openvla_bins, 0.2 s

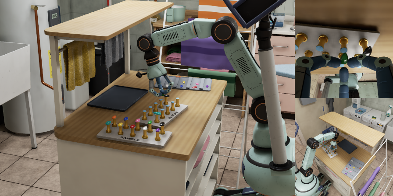R 74 -15 1909, 30 93 22, 77 -38 52, 13, tips 0 -16 133, 14 8 133, -10 6 131. Base. Camera 1600, 0 -93 -36

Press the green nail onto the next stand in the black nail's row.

128 128 128 128 128 128 18 128 128 128 128 128 128 128 128 128 128 128 128
